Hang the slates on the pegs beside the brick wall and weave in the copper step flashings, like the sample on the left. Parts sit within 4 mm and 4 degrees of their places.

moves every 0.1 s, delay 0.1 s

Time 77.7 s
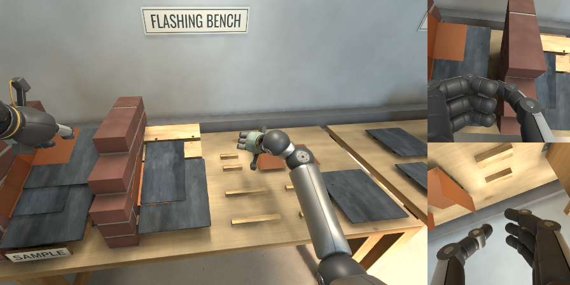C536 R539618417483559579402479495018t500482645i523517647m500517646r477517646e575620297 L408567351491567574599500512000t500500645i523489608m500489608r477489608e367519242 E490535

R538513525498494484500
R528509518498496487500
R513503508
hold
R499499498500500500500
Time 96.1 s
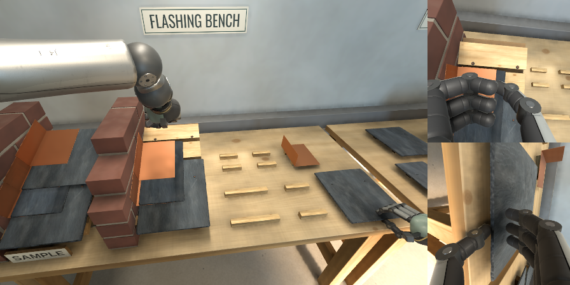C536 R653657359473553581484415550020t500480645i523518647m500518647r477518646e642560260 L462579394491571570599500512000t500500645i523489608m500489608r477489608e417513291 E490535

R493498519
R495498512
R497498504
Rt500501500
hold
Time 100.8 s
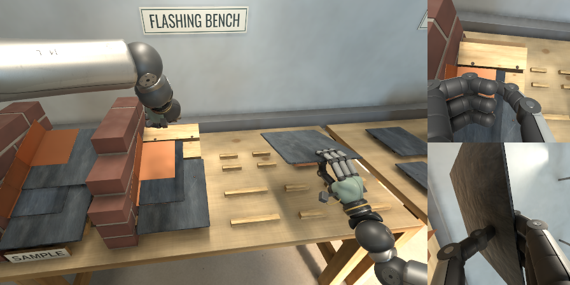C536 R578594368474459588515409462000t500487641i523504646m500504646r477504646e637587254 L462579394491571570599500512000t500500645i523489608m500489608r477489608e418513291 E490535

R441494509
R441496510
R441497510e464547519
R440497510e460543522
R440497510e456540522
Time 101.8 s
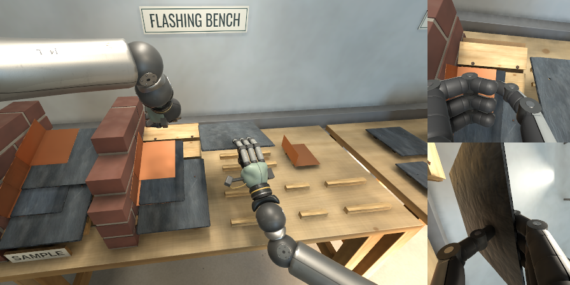C536 R516592380474458587515409461000t500487641i523504646m500504646r477504646e595627272 L463579393491571570599500512000t500500645i523489608m500489608r477489608e418513291 E490535

R442496509e445513521
R442497508e445510519
R443498507t500512497e446506517
R449498504e451502513
R455501500e457501508
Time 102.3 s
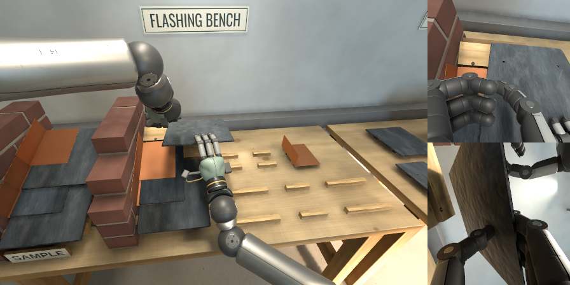C536 R487592385474458587516409461000t500486642i523504646m500504646r477504646e568632281 L463579393491571570599500512000t500500645i523489608m500489608r477489608e419513291 E490535

R460503496e463500504
R465504494e466499502
R477500495e477499502
Re490499502
hold
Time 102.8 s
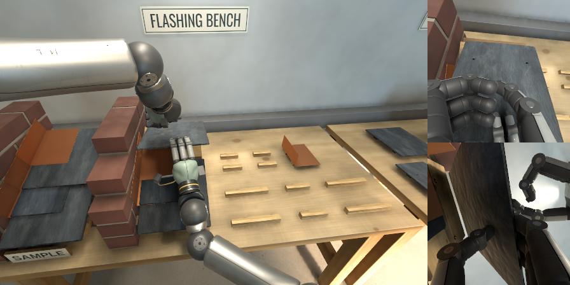C536 R472594384474458587515409461000t500486642i523503646m500504646r477504646e555632281 L463579393491571570599500512000t500500645i523489608m500489608r477489608e419513291 E490535

R502497499
hold
R500497499503500501500
R497499499505500501500
R490506500507502501500
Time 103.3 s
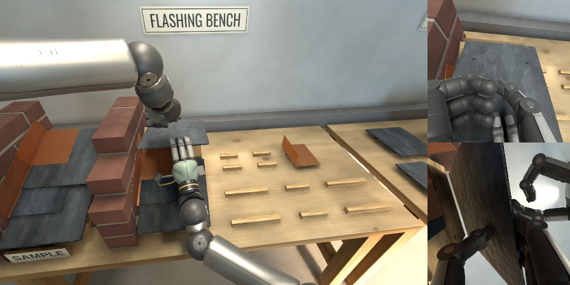C536 R471594384474457586516410460000t500486642i523503646m500504646r477504646e554632281 L463579393491571570599500512000t500500645i523489608m500489608r477489608e419513291 E490535

R486513500506502499500
R491518498500501497500t500512497i500485491m500485491
R498520496493500496500
R501522495487500495500
R502519496484500494500
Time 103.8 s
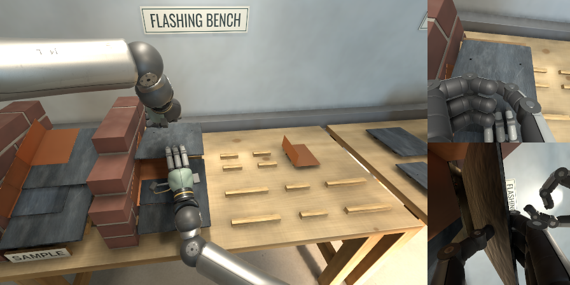C536 R468605383473466590509406467000t500485643i523502645m500502645r477503645e551633278 L463579393491571570599500512000t500500645i523489608m500489608r477489608e419513291 E490535

R501515498483500493500
R500511499483500493500t500515495i500487493m500488493r500493497e503499502
R500508500483501493500e498498505
R500506501482501493500t500517493i500489493m500490494r500495497e493497505
R500506501482501494500e490496506
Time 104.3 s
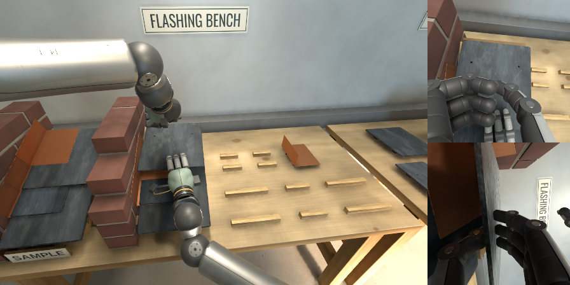C536 R468613384472501596497400500000t500483644i523500644m500500644r477501644e551633278 L463579393491571570599500512000t500500645i523489608m500489608r477489608e419513291 E490535

R500504501485500495500t500519492i500490494m500492495r500497498
R500502500492500497500
hold
Ri500491495m500492496
R500498499499500499500
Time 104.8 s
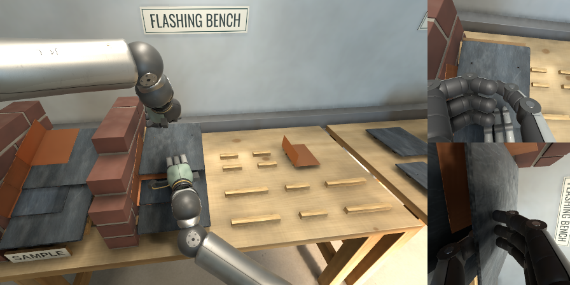C536 R467615385473515595492401514000t500482645i523500644m500500643r477501644e549632280 L463579393491571570599500512000t500500645i523489608m500489608r477489608e419513291 E490535

hold
hold
R501498500 L497514511
R501497501 L493529524
Rt500520491i500491496m500493497r500497499 L491536530
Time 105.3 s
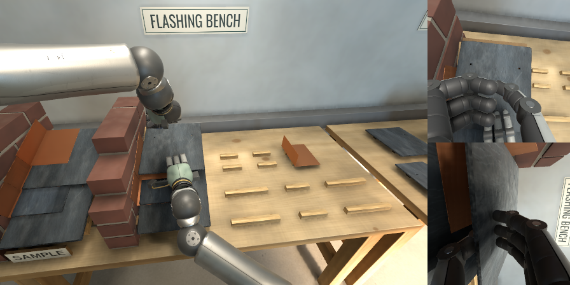C536 R467615385473516595492401514000t500482645i523500644m500500643r477501644e549632280 L461585399491571570599500512000t500500645i523489608m500489608r477489608e420517294 E490535

R500498501 L491535530
L492535529
L493533527501501500500
L496527521
L499520514
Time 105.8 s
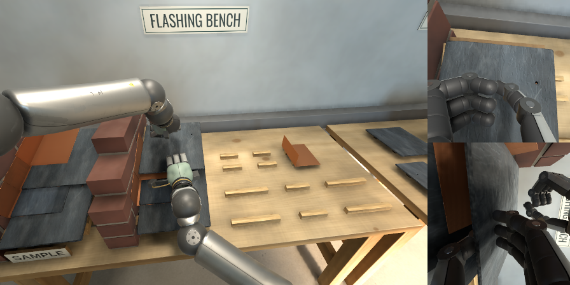C536 R467615385473516595492401515000t500482645i523500644m500500644r477501644e549632280 L457604414492571570599500511000t500500645i523489608m500489608r477489608e426532301 E490535

Rt500521490i500492496r500497499 L502515508
L504511504
L503507500
L500506499t500504502
L499506499t500505503
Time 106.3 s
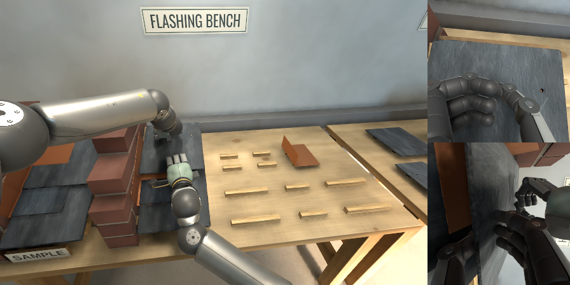C536 R467615386473516595492401514000t500482645i523500644m500500644r477501644e549632281 L459608417492570571599500511000t500496642i523489608m500489608r477489608e429536303 E490535

Lt500506504
R500498498499500500500t500517493i500494497m500495498r500498499 Lt500507504
R501498497496499498500t500506498i500498499m500498499r500499500 L499506499
R502498495493498496500t500499500i500501500m500501500r500501500 Lt500508505
R503500490494499496500 L499507499t500509505
R504503484t500501499i500501500m500501500r500501500 Lt500510506
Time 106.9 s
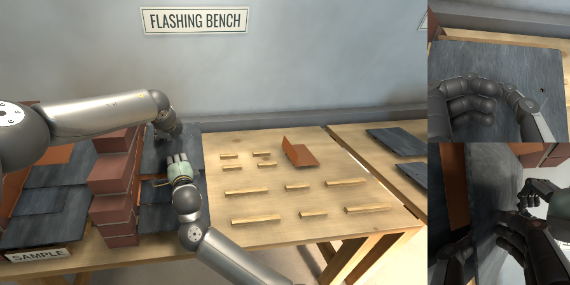C536 R468616384473523593488403521006t500477646i523501644m500501644r477502645e549632281 L459608417492570571599500511000t500496642i523489608m500489608r477489608e430537303 E490535

R505504481t500502499i500502500m500502500r500502500 L498507500
R506504481t500501498i500504500m500504500r500504500 Lt500511506
R505503483t500502498i500503500m500503500 L499507500t500512506
R504503486t500505497 L500507501t500512506
R504502487 L500507501t500512507
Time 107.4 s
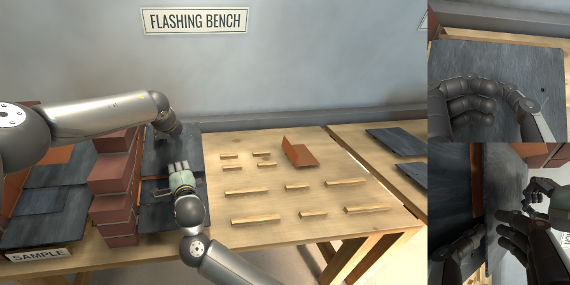C535 R470618376472524593487403521014t500472646i523504644m500504644r477505644e552635277 L458609418492570571599500511000t500497643i523489608m500489608r477489608e430537304 E490535

R504503488499500500500t500508497 Lt500513507
R504506489t500503500i500504501m500504501r500503501 L500508501
R504505490i500509502m500509502r500508502 L500509502t500513507
R502503494i500510502m500510502r500509501 Lt500514507
Rt500501501r500507501
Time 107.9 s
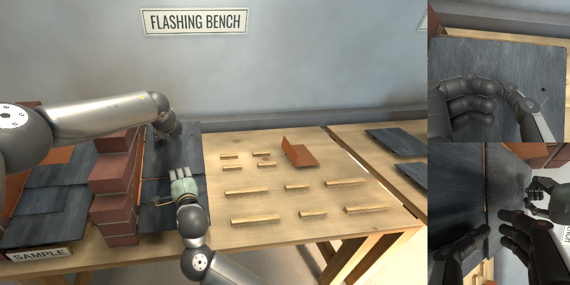C535 R472620371472524593487403522015t500479644i523511646m500511645r477511646e554636274 L458608418492570571599500511000t500498644i523489608m500489608r477489608e430538305 E490535

R500501501t500502501 Lt500515507
Rt500503501m500502501r500502501
Rt500503500i500501500 Lt500516507
hold
R500500502
R501501503 Lt500517507
hold
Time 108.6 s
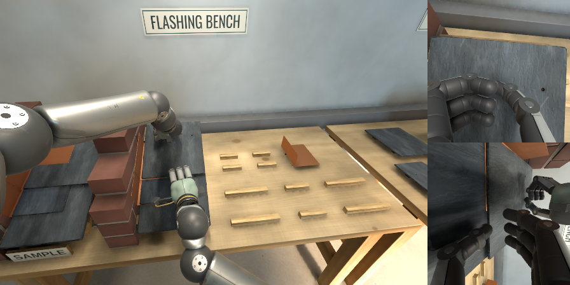C535 R472620372472524593487403522016t500482645i523515646m500516647r477515647e554636274 L458608418492570571599500511000t500498644i523489608m500489608r477489608e430538305 E490535

Lt500518507
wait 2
L502509502
Lt500517508
L503509503
L504509503
Lt500518508
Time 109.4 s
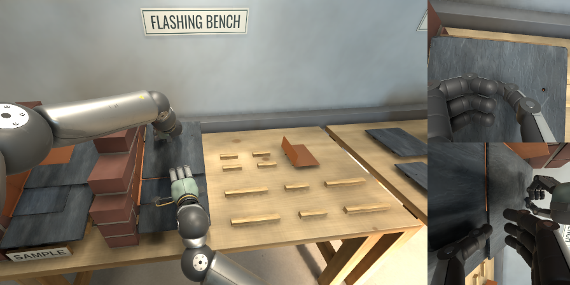C535 R472620372473524593487403522016t500482645i523515646m500516647r477515647e554636274 L458608419491570571599500512000t500498644i523489608m500489608r477489608e430538305 E490535

L504509502t500519508
L504509502
Lt500520508
L505509502
Lt500521508
hold
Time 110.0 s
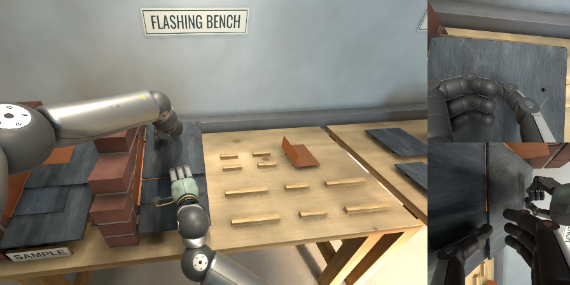C535 R472620372473524593487403522016t500482645i523515646m500516647r477515647e554636274 L459608419491570571599501512000t500498644i523489608m500489608r477489608e431538305 E490535

L504509502
Lt500522508
L504509501
L503509500
Lt500522509
L504509499
L504510498
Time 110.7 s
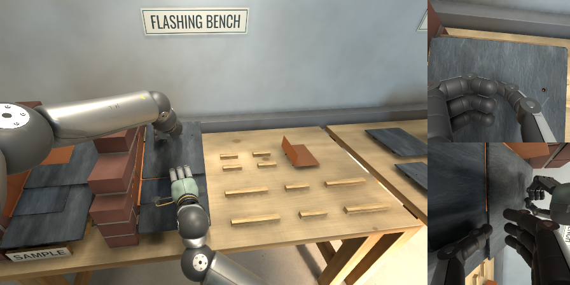C535 R472620372473524593487403522016t500482645i523515646m500516647r477515647e554636274 L458608418491570571599501512000t500500644i523489608m500489608r477489608e430537305 E490535

L504510498t500521508
L504510498
L504510497
L501507497t500511504
L502508497
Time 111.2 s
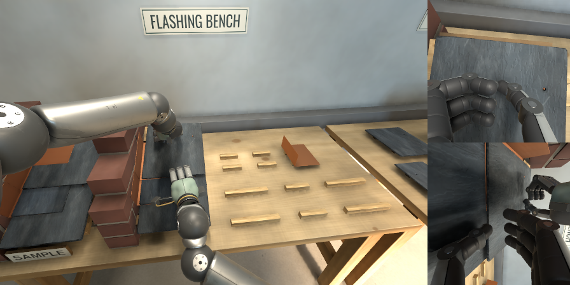C535 R472621372472525593487403522016t500482645i523515646m500516647r477515647e554636273 L458609417491570571599500512000t500506647i523489608m500489608r477489608e429537304 E490535

L502508497t500509504
Lt500508503
Lt500507503
Lt500506503
R501496499t500499500i500502500m500502500r500502500 L502505495t500505503
R507479498 L503489484t500504502
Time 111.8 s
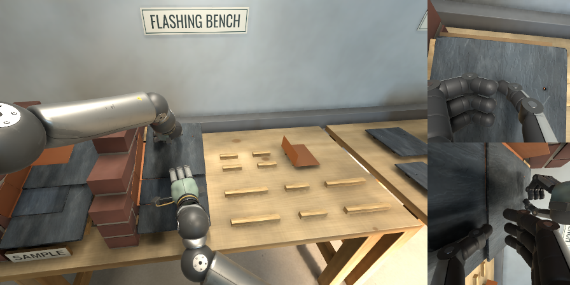C535 R472620371473525593487403522016t500482645i523515646m500516647r477515647e554636273 L458609417492569571599500511000t500506647i523489608m500489608r477489608e428537303 E490535

R516462499502499499500 L503471471t500502502
R528462505505497495500e526493515 L501455465t500495498
R538473512509495492500e548492513 L501454462t500492496
R545483519511494491500e562489508 L502454464t500492496
R546492523511493489500 L502456466499499500500
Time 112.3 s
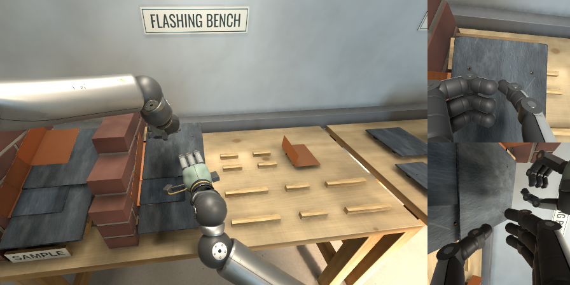C536 R486605375469518593478403512019t500481645i523517646m500517647r477517647e572633278 L459592401492570571599500511000t500504647i523489608m500489608r477489608e417520295 E490535

R547496524509493488500 L500455466
R547499524506494487500 L496456465
R546502523503494485500 L484460466e480475475
R545505523501494484500 L471466469500500500500e473481472
R545508523499495483500 L459477476501500500500e465491472
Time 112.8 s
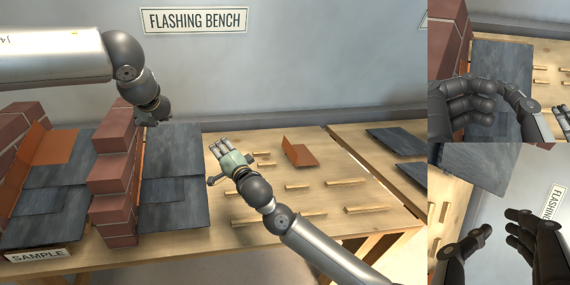C536 R511604388463516592454411497019t500481645i523517646m500517647r477517647e601619280 L455570383491570571599500512000t500500645i523489608m500489608r477489608e405506281 E490535

R544509523497496483500 L450487483
R544509523496496483500 L445493488501499500500
R545509523496496482500e523469510 L444496490502499500500
R545509522496496482500e518471511 L445496490502500501500
R545509522496496482500e513475511 L445495490502500501500
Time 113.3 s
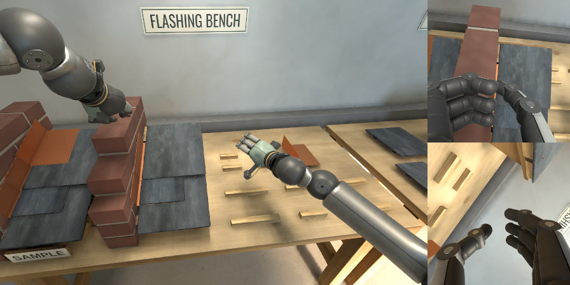C536 R536610401464532588429430496019t500481645i523517646m500517647r477517647e616603284 L428565375491568573599500512000t500500645i523489608m500489608r477489608e385509265 E490535

R545509522497496483500 L445496489
R544509523497497483500 L450496490501500500500
R544509523496497482500 L468498494501500500500
R545509523496496482500
R545510522496496483500
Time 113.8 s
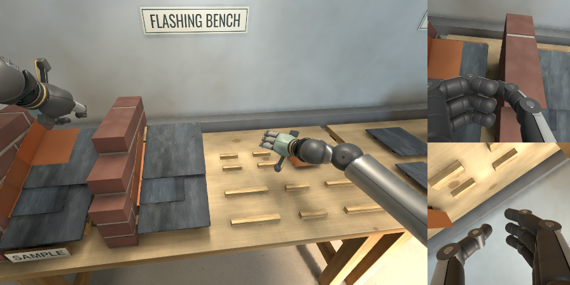C536 R561615414472548583410457495019t500481645i523517646m500517647r477517647e620593290 L405563371491567574599500512000t500500645i523489608m500489608r477489608e374515255 E490535

R545510523497497483500 L502499499
R544509522497497482500
R543508522496497482500
R543508522496497483500
R540508520497497484500
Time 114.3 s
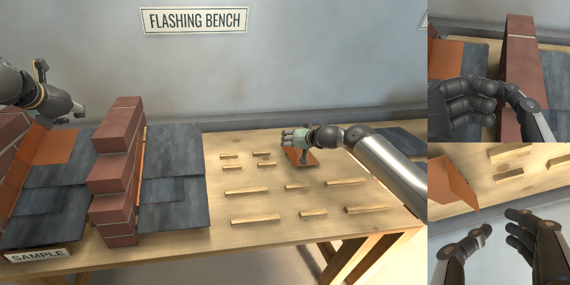C536 R585621427485561578401488490019t500481645i523517646m500517647r477517647e615585299 L405563371491567574599500512000t500500645i523489608m500489608r477489608e373515255 E490535

R525505512498498489500
R508501503
hold
hold
hold
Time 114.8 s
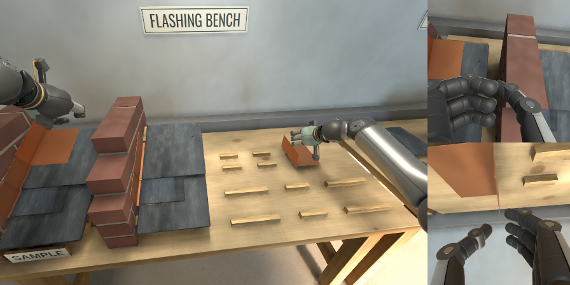C536 R594624432491565576401500488019t500481645i523517646m500517647r477517647e613583302 L405563371491567574599500512000t500500645i523489608m500489608r477489608e373515254 E490535

hold
R499498498
R499498497
R499498497 L499499499
hold
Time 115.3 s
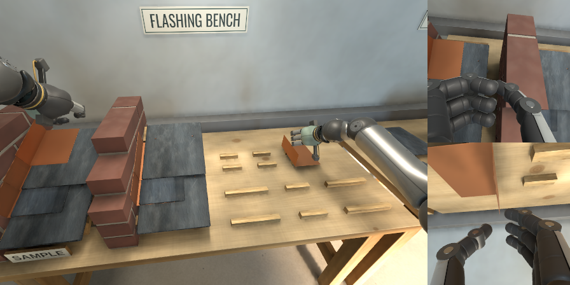C536 R594623431491564576401500488019t500481645i523517646m500517647r477517647e613583302 L405563371491567574599500512000t500500645i523489608m500489608r477489608e373515254 E490535

hold
R499513507 L500500499
R497527516
R496533520
R497531519
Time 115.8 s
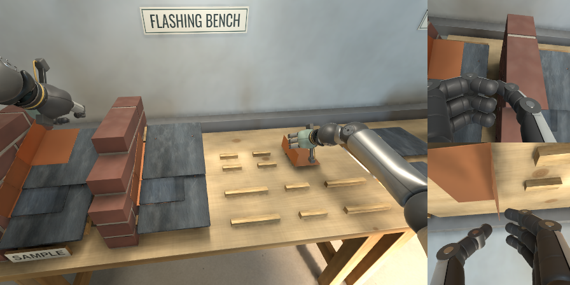C536 R593633438491565576401500488019t500481645i523517646m500517647r477517647e605585307 L405563371491567574599500512000t500500645i523489608m500489608r477489608e373515255 E490535

R497528517
R497525515501500500500
R498518510
R499507503
hold
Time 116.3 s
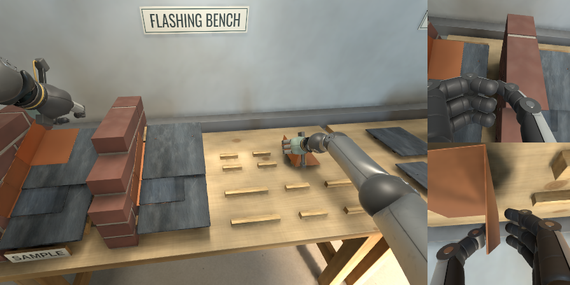C536 R593645445490564576401500488019t500481645i523517646m500517647r477517647e590583316 L405564371491567574599500512000t500500645i523489608m500489608r477489608e374515254 E490535

R500498497
hold
hold
hold
R499498497
R499497496
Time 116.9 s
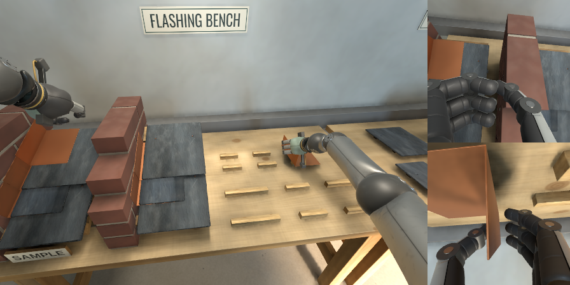C536 R592645445491564576401500488019t500481645i523517646m500517647r477517647e590583316 L405563371491567574599500512000t500500645i523489608m500489608r477489608e373515254 E490535

hold
hold
R499499497
hold
Rt500502500i500499500m500498500r500498500
Rt500505500i500496500m500494500r500494500
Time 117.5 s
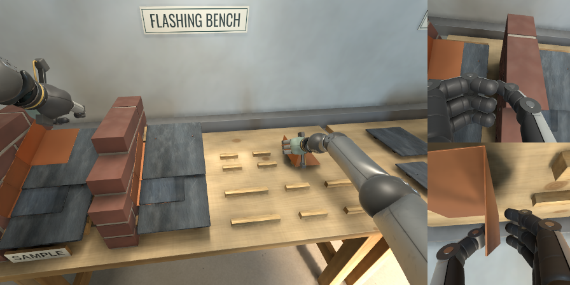C536 R592645445491564576401500488019t500481645i523517646m500517647r477517647e591584315 L405563371491567574599500512000t500500645i523489608m500489608r477489608e373515254 E490535

hold
Rt500505500i500496500m500494500r500494500
Rt500505500i500496500m500494500r500494500
Rt500505500i500496500m500494500r500494500
Rt500505500i500496500m500494500r500494500
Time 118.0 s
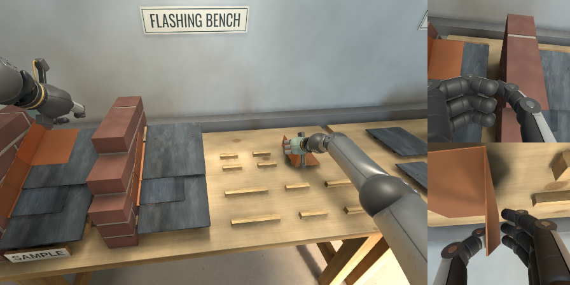C536 R592645445491564576401500488003t500488645i523512646m500509647r477509647e591584315 L405563371491567574599500512000t500500645i523489608m500489608r477489608e373515254 E490535

Rt500505500i500495500
Rt500500499i500495500
Rt500499499i500495500
Rt500506498i500499499m500496498r500496498
Rt500515493i500496497m500492496r500492496
Rt500523488i500492495m500488494r500488494
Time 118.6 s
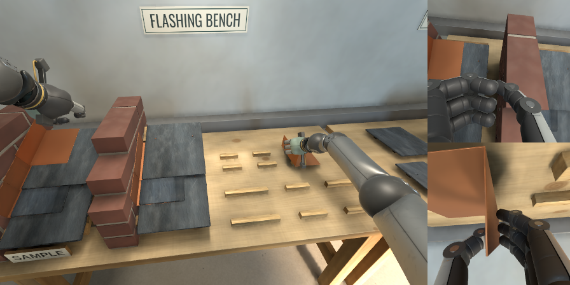C536 R592645445491564576401500488000t500489645i523506646m500505647r477505647e591584315 L405563371491567574599500512000t500500645i523489608m500489608r477489608e373515254 E490535

Rt500524487i500490496m500487494r500487494
Ri500491496
Rt500522488r500487494
hold
hold
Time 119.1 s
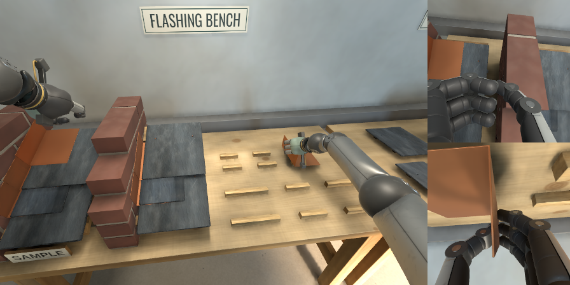C536 R592645445490564576401500488000t500492644i523505645m500505647r477505647e591584315 L405563371491567574599500512000t500500645i523489608m500489608r477489608e373515254 E490535

R500494497
R500475497
R499455498
R497443498i500488494r500490495
R493443496
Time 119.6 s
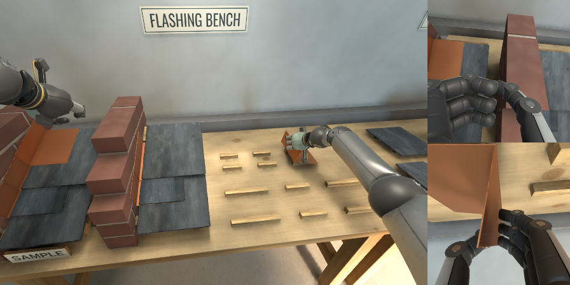C536 R592633444491564576401500488000t500491645i523507646m500505647r477502646e598580313 L405563371491567574599500512000t500500645i523489608m500489608r477489608e373515254 E490535

R482449492502500500500
R471456489503500500500
R463464487504500500500
R458467486504500500500
R455470484504500500500
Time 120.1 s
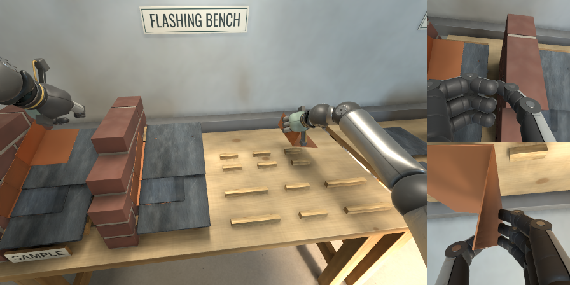C536 R579609440491561579401500488000t500491645i523507646m500505647r477503646e604579309 L405563371491567574599500512000t500500645i523489608m500489608r477489608e373515254 E490535

R456470484504500500500
R457470484504499501500
R456469485504499501500
R455473485504500500500i500487494r500492496
R453476484504500500500
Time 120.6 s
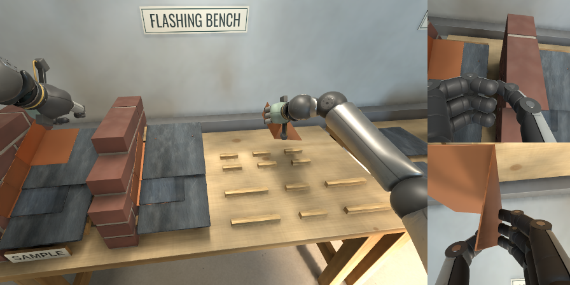C536 R555594432489555583401499488000t500491645i523507646m500505647r477503646e601580311 L405563371491567574599500512000t500500645i523489608m500489608r477489608e373515254 E490535

R452481484504500500500e484501509
R451486485504500500500e480501510
R449493486503500500500e478505510
R448497486503500500500e475506510
R448500486503500500500e473505510
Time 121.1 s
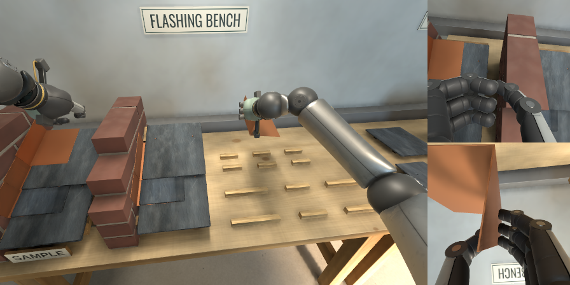C536 R528588424489549586401500488000t500491645i523507646m500505647r477503646e591582316 L405564371491567574599500512000t500500645i523489608m500489608r477489608e373515254 E490535

R447500486503500500500
R448500486503500500500
R449500486503499500500
R450500486503499500500
R449500486503500500500
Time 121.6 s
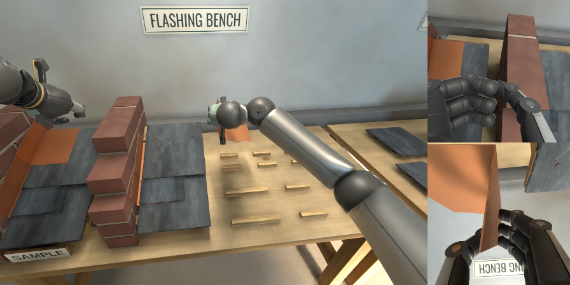C536 R500588418489545589401500488000t500491645i523507646m500505647r477503646e575584320 L405563371491567574599500512000t500500645i523489608m500489608r477489608e374515254 E490535

R449500486503500500500
R449501485503500500500
R449500485503500500500
R450500486503500500500
R451501487503500500500
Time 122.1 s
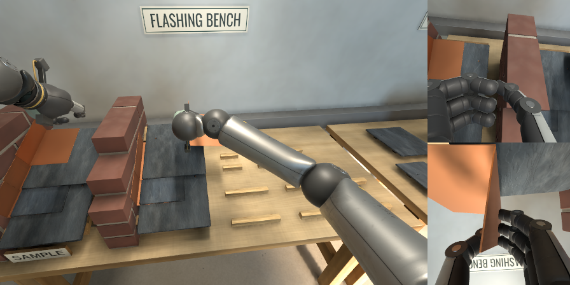C536 R471589411489540591401500488000t500491645i523507646m500505647r477503646e556580323 L405563371491567574599500512000t500500645i523489608m500489608r477489608e374515254 E490535

R453503487503500500500
R459505490
R469507493
R484504496i500486493m500486493r500493497
R496500498
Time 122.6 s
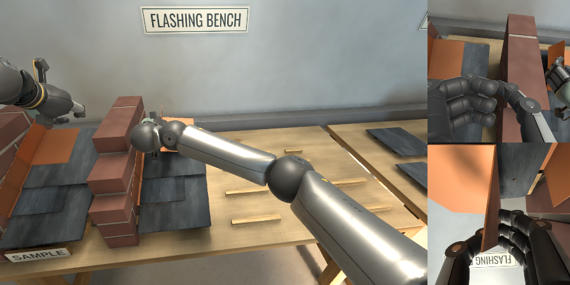C536 R449593406489538592401500488000t500491645i523507646m500505647r477503646e540576322 L405563371491567574599500512000t500500645i523489608m500489608r477489608e374515254 E490535

hold
hold
hold
hold
R502499499
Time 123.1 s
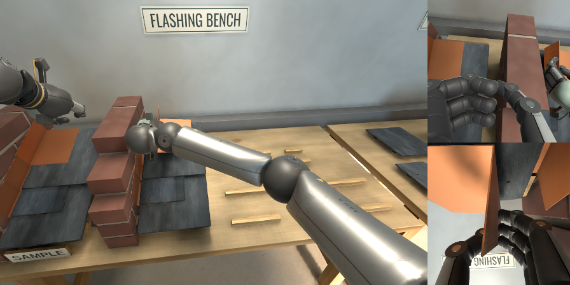C536 R449593406489538592401500488000t500491645i523507645m500505647r477503646e540576322 L405563371491567574599500512000t500500645i523489608m500489608r477489608e374515254 E490535

R504499499
hold
hold
hold
hold
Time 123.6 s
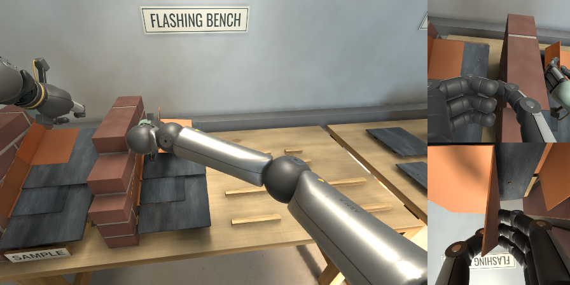C536 R450593407489538592401500488000t500491645i523507645m500505647r477503646e540576322 L405563371491567574599500512000t500500645i523489608m500489608r477489608e374515254 E490535

R496505507500502493500
R493511515500504488500
R494511511
R499510505501501497500
R502509502
